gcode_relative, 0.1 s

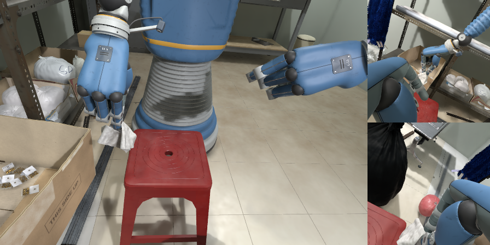R 710 -241 331, -12 -4 -99, 99 -10 -12, 0, tips 26 59 198, 31 83 200, 11 72 101, -19 69 90. L 663 163 478, -72 -37 -58, -47 88 4, 37, tips 28 -32 187, 28 -118 189, 11 -70 120, -18 -65 107. Camera 1213 -125 700, -80 12 -58, 7 99 11

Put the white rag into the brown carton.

T1 G91 G1 X0.8 Y-24.0 Z2.9 A-0.3 B1.2 C-0.7 S0.3
T2 G91 G1 X0.0 Y-0.1 Z0.0
